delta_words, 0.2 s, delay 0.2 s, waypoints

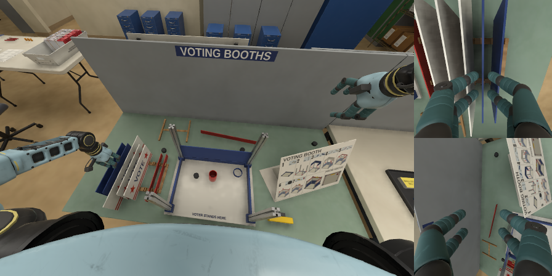R 425 302 335, 11 85 52, -6 52 -85, 56, tips 19 -37 131, 19 36 131, -19 36 131, -19 -36 131. L -492 671 293, 0 100 0, -99 0 12, 15, tips 18 16 131, 19 -15 131, -19 -16 131, -19 16 131. Base. Camera 843, 0 83 56, 100 0 0

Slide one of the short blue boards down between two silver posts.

R right 0 tipaway 0 open 1t500499500i500500500m500500500r500499500 L right 1 down 24 near 1 close 1t500499500i500500500m500500499r500500500 B500500500
